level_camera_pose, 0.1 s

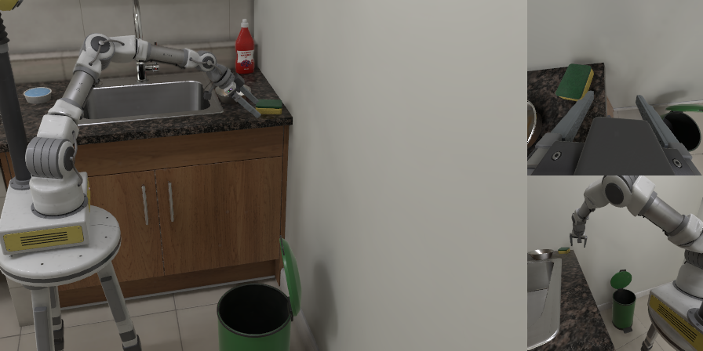R -17 800 1836, 67 72 17, 9 14 -99, 80. Camera 1685, 1 50 86, 100 -1 0
R496700709567572517509514401080

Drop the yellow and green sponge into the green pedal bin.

R494694723570569517510515402080
